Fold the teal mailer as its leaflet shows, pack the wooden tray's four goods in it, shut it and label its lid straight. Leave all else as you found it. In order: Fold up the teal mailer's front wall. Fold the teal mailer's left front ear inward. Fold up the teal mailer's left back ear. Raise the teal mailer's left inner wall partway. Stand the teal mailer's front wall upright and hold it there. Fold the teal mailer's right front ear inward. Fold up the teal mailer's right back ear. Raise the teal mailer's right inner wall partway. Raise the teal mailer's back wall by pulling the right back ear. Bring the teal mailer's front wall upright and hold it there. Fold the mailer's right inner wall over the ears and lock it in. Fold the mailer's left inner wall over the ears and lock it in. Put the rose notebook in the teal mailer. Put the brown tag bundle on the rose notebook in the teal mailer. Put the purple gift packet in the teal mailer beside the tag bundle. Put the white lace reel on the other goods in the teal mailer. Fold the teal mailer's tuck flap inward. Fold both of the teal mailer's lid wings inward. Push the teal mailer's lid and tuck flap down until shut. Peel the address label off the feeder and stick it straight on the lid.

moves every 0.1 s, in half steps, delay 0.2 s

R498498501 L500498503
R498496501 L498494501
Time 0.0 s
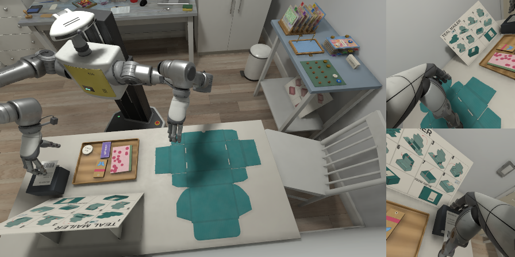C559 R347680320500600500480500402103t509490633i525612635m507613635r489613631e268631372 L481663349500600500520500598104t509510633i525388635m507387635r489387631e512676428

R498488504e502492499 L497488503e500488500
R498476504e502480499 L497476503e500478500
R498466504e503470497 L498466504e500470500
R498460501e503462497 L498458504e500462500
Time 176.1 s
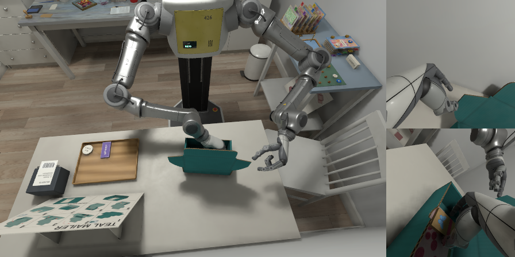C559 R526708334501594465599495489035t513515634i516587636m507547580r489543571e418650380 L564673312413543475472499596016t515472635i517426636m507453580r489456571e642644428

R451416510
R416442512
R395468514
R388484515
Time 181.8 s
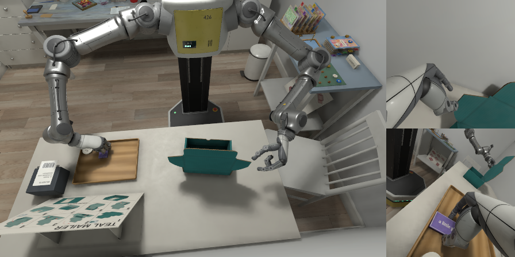C559 R383713347502600500600498507026t513517634i517573635m507547570r489545561e363618416 L564673312413544475472499596016t515472635i517426636m507453580r489456571e642644427

R565428503502502499500
R591452500502504499500t502515498e503472497
R602470498500504500500e506480492
R607480500499504498500e509490485
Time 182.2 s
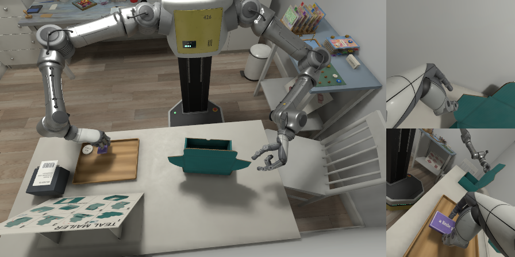C559 R391697347502600500600498506026t513518634i516574635m507548568r489546560e361610420 L564673313413544475472499596016t515472635i517426636m507453580r489456571e642643428

R605484501500506497500e512494480
R605482501499506498500t501515498
R606484503500506500500t501515498
R607484500t501515498
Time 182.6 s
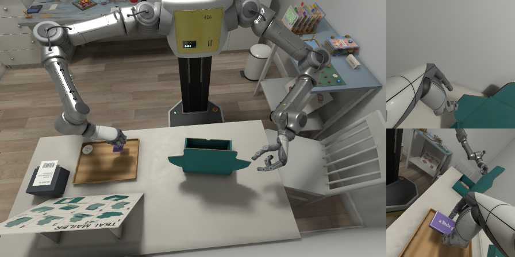C559 R413692346502600500600498502026t513518634i516574635m507548568r489546560e362606417 L564673312413544475472499596016t515472635i517426636m507453580r489456571e642643427

R605484499499504498500t501515498
R605484499499506498500t501515498e528500459
R605488499499506498500t501515498e533500455
R606490496499506498500t501515498e541506446
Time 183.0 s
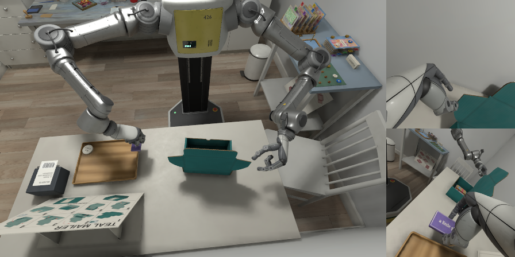C559 R435689345502600500600498499026t513518634i516574635m507548568r489546560e366606411 L564673312413544475472499596016t515472635i517426636m507453580r489456571e642643427

R606494493499506498500t501515498e545510445
R605494489499506498500t501515498e551512442
R605500489499504498500t501515497i502485496e558516439
R604500484499504498500t501515497e564514439
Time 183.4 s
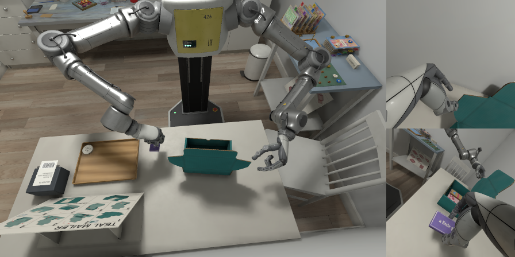C559 R458687344502600500600498494026t513518634i516574635m507548568r489546560e374606400 L564673312413544475472499596016t515472635i517426636m507453580r489456571e642643427

R604502484499506498500t501515498e568516441
R604504484t501515498e574516442
R603504483t501515498
R600510483497502500500t501515498i502486497
